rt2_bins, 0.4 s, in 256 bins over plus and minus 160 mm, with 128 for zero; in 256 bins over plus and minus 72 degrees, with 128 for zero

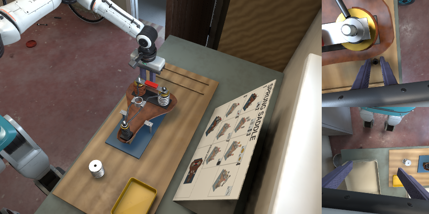R 342 -6 389, 0 0 -100, 0 100 0, 128. L 280 644 30, 0 0 -100, -98 -19 0, 27. Base. Camera 746 100 870, -34 47 -81, 79 61 2

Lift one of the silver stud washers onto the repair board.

0 128 128 128 128 128 128 0 129 128 172 128 128 128 201 128 128 128
